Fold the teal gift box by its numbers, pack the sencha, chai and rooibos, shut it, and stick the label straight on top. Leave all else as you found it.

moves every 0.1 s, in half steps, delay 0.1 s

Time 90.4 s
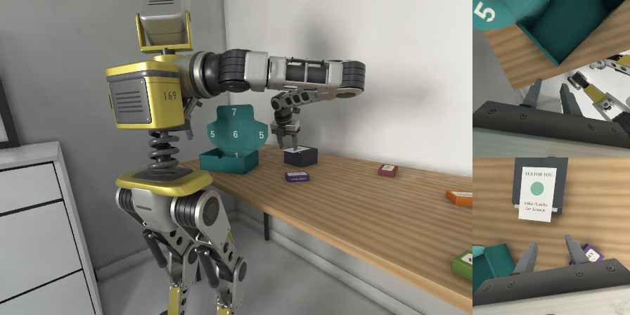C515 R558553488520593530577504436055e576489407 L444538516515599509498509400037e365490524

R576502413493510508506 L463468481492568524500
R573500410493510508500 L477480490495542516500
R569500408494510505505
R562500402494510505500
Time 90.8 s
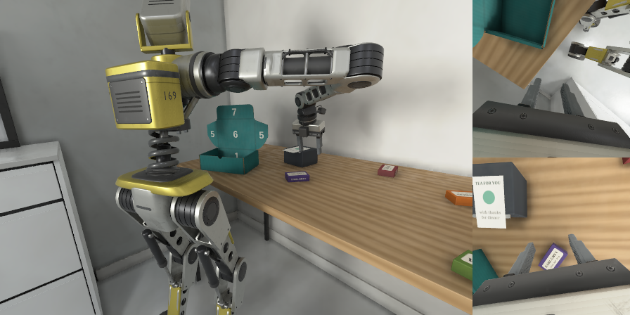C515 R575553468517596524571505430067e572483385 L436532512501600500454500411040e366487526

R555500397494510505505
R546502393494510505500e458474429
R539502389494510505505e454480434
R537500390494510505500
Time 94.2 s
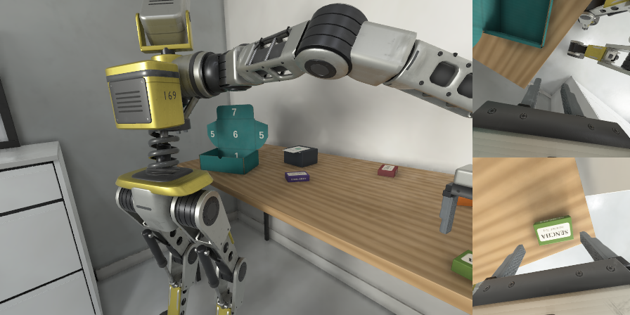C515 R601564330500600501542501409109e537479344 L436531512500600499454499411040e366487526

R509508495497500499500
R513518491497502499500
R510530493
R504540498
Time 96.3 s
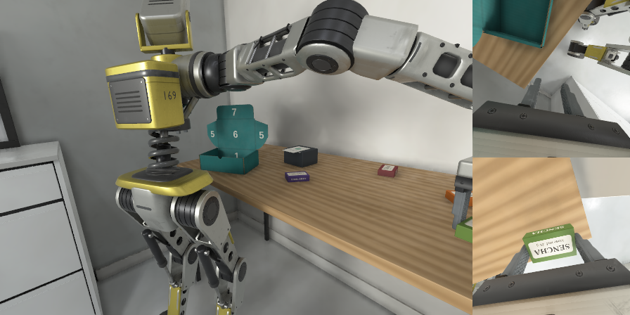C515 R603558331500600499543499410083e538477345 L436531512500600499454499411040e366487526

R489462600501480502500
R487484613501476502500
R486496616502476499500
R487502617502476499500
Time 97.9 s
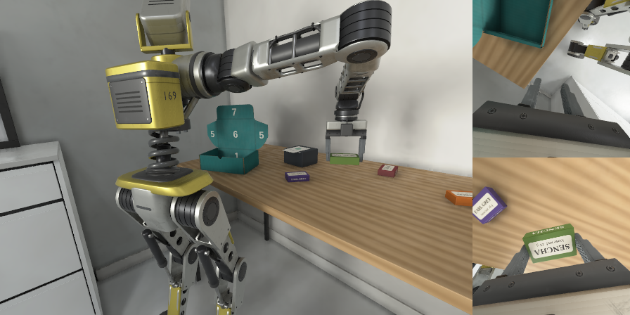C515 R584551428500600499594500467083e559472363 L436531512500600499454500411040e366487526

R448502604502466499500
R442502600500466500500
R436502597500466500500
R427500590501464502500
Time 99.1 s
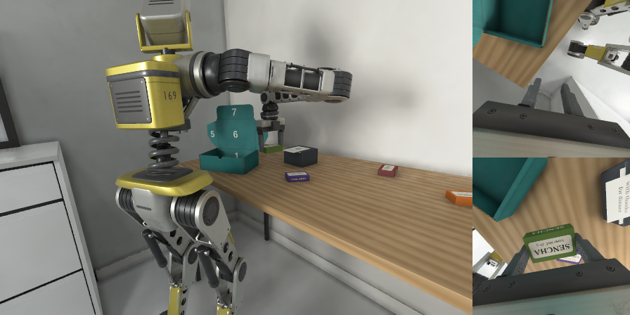C515 R533552485500600499589500546083e574493423 L436531512500600499454500411040e366487526

R401502561501470502500
R400500559501472502500
R399500557503472501500
R397502558502472499500
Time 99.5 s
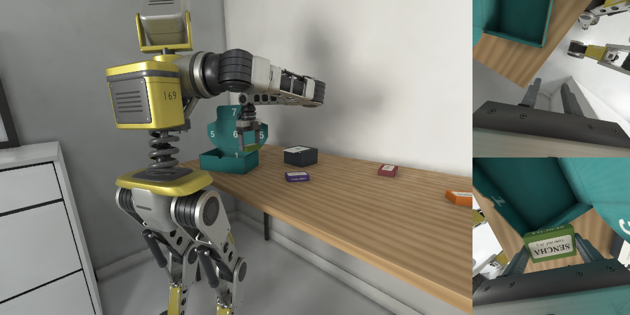C515 R511552499500600499576500565083e565496447 L436531512500600499454499411040e366487526

R397502558500474500500
R399500557501474502500
R401500556501472502500e414494570
R404500554500474500500
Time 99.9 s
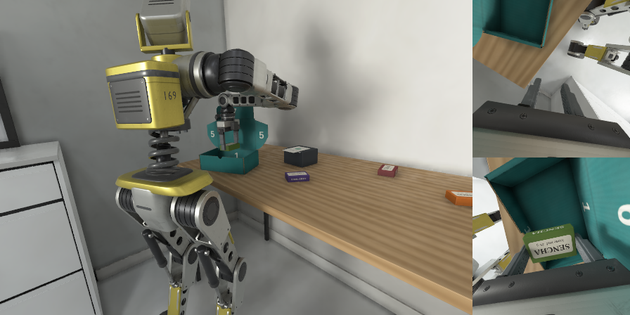C515 R488553512500600499561500580083e548498466 L436531512500600499454499411040e366487526

R413500550500476500500
R442500532501484502500
R475500513503494501500
R496500505
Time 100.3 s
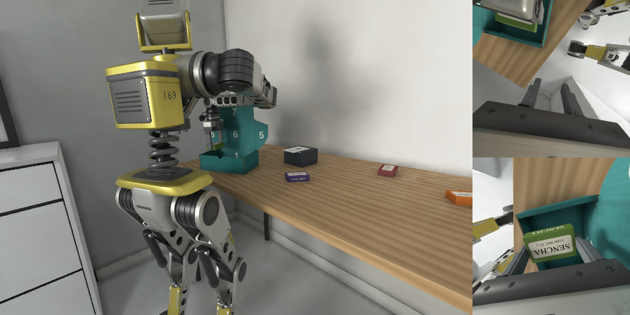C515 R473553521500600499548501588083e530497477 L436531512500600499454499411040e366487526

R498500501
hold
R500500500
hold
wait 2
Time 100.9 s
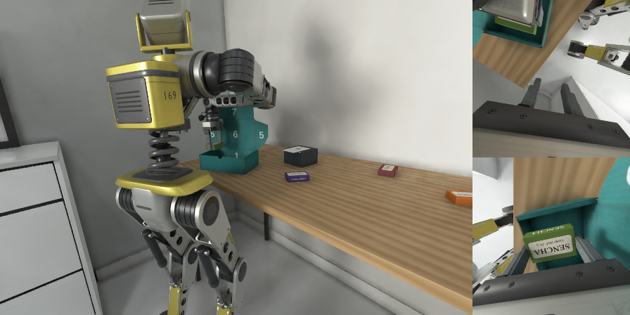C515 R472553521500600500548500588083e529497477 L436531512500600499454499411040e366487526

R503500501
hold
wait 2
R506524508
R512550514500498500500
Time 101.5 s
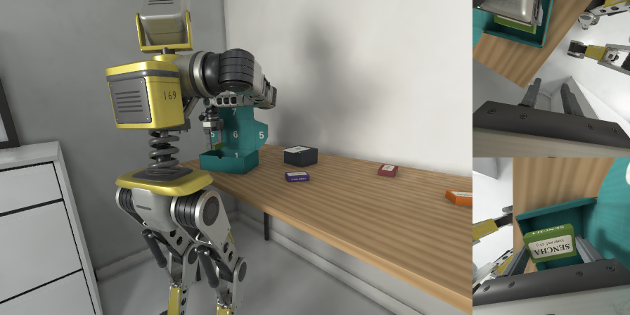C515 R473553521500600500548500588083e530497477 L436531512500600499454499411040e366487526

R511572512
R506580508
R502576504
R500562500
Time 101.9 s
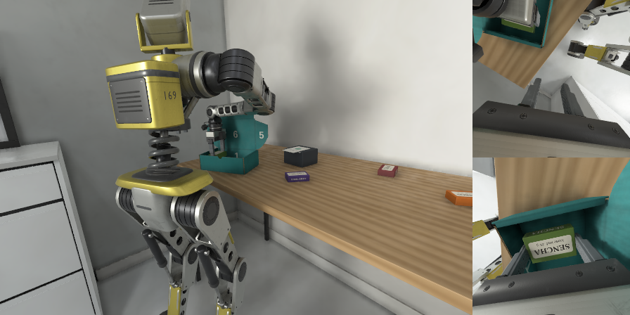C515 R475567523500600499547500588083e528504476 L436531512500600499454499411040e366487526

R500542500
R500524500
R500510500
R500508500500500500514
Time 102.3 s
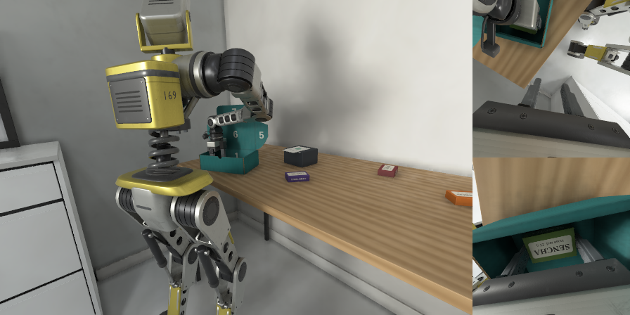C515 R475577524500600500547500588084e526509474 L436531512500600499454500411040e366487526

hold
hold
hold
hold
hold
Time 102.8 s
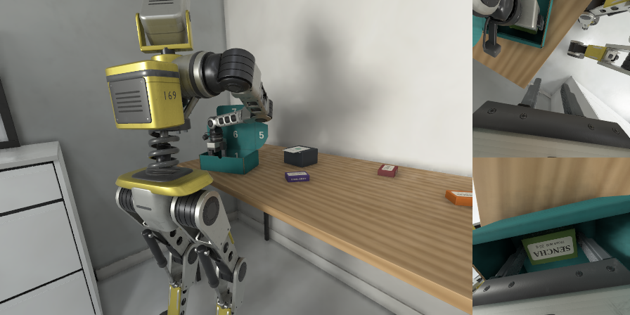C515 R475578524500600500547500588098e525509474 L436531512500600499454499411040e366487526

R502452499e514470509
R503404496
R513390486
R525400469498500501503
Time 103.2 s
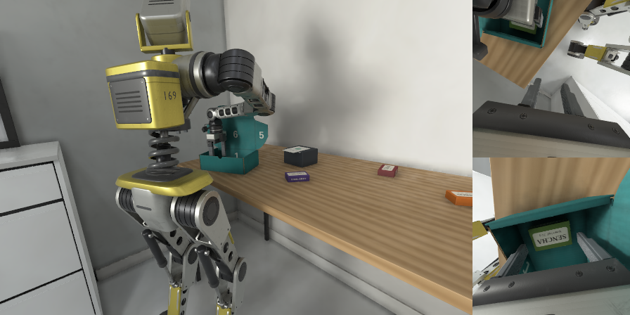C515 R475565523500600500547500588098e528503476 L436531512500600499454499411040e366487526

R546422449
R560446430
R568462419e587482446
R572468417500500500504e583480439
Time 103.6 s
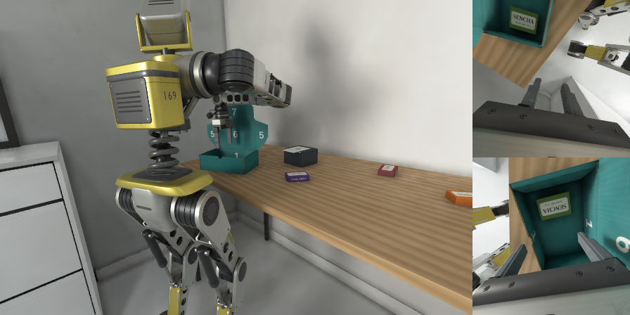C515 R486549510500600500547500588101e543497470 L436531512500600499454499411040e366487526

R572470417
R573470415
R573470415497498499500
R572470417497498499503
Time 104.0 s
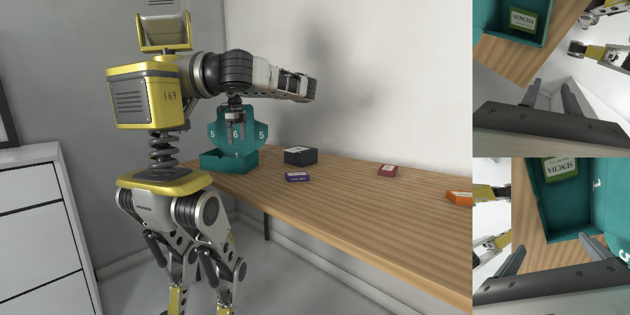C515 R502542492500600500547500588105e560493455 L436531512500600499454499411040e366487526

R572468417
R571470416
R571470416
R567472422
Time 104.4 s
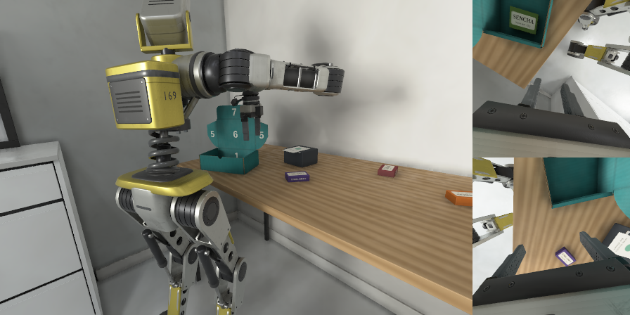C515 R517535474500600500546500589108e573488433 L436531512500600499454499411040e366487526

R540482452
R514494484
hold
hold
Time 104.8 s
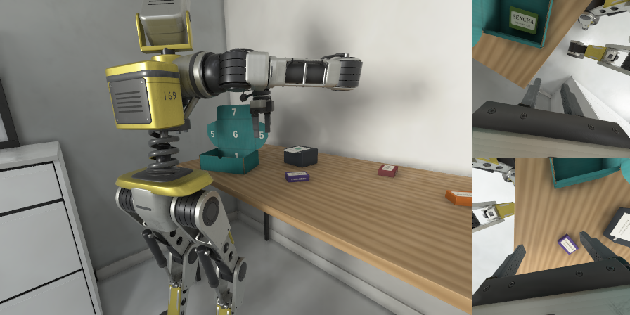C515 R525532465500600500546500589108e576485416 L436531512500600499454499411040e366487526

hold
B500500504
B499500512
B498500521
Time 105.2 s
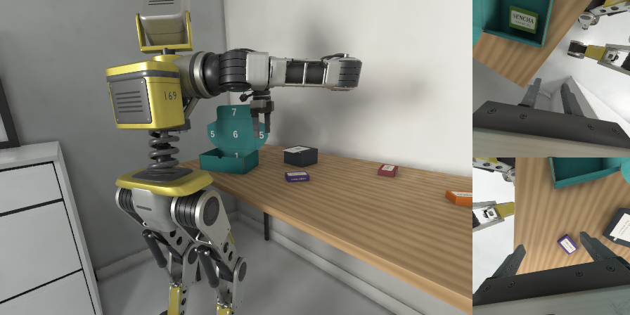C515 R524532466500600499546500589108e576485416 L435531512500600499454499411040e366487525

R498500501 B497500529
B496500537
B496500545
L497500499 B496500552
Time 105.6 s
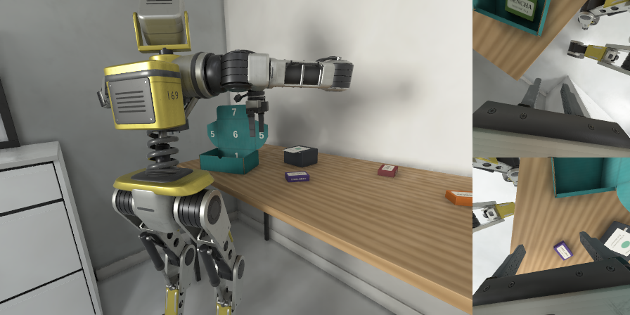C515 R519532472500600499537500593108e576485427 L426531509500600499463499407040e357487517

B495499558
B494499563
R500500500 B493500568
R498500501500498500500 B493500573
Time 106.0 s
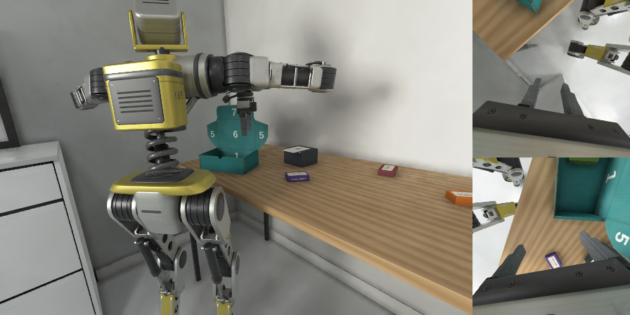C515 R508532482500600499519501598108e573485447 L410531501500600499481500402040e341487497

B493499576
B493499579
B493500580
B493500580
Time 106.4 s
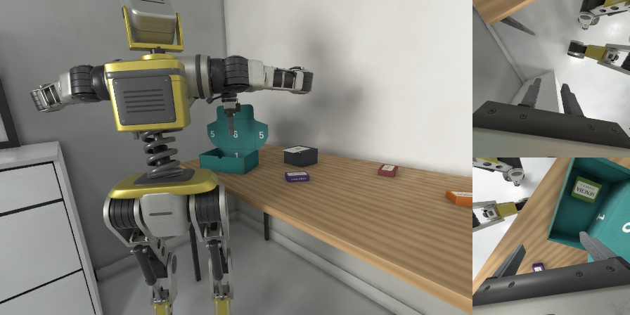C515 R492532492501600499494501600108e563485473 L392531488500600500505500400040e326487468

B493499580
B493499579
B493499577
B493500574
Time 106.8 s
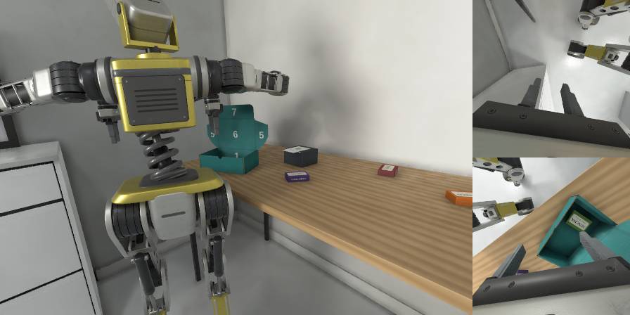C515 R473532498501600499470501595108e546485497 L377531469501600500529500404040e318487434

B494500570
B494500565
B495500559
B495500553
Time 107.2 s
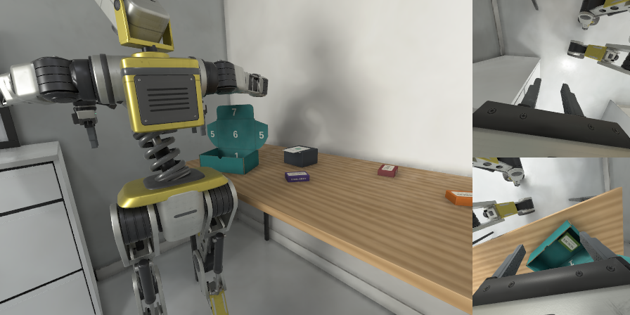C515 R456532499501600500451501587108e527485514 L368531451501600500549500413040e318487403

B496499546
B496499539
R503500501 B497500531
B498500523
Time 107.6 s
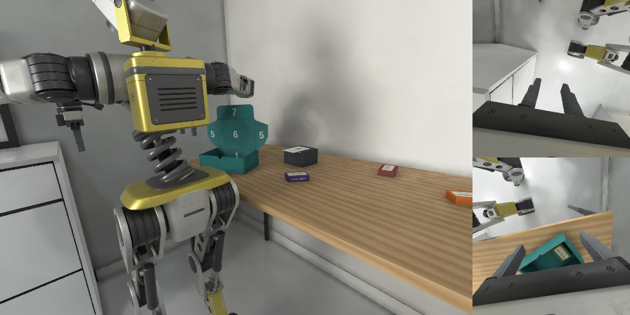C515 R445532498501600500439501579108e513485523 L365531438501600500560500420040e322487382

B499500514
R501500502500502500500 L502500504 B499500506
B493500501
L500500500 B481500499
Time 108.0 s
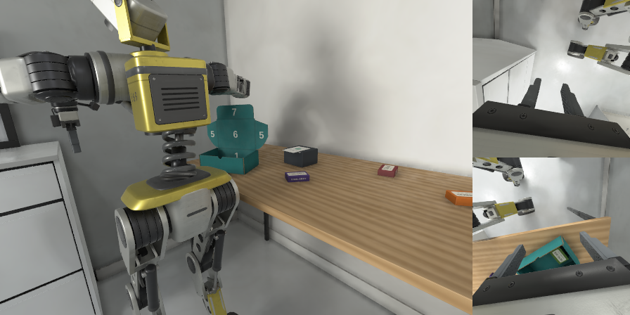C515 R442532498501600500437501578108e508485526 L365531435501600500563499422040e324487376

B466500499
B453500500
B445500500
B442500500
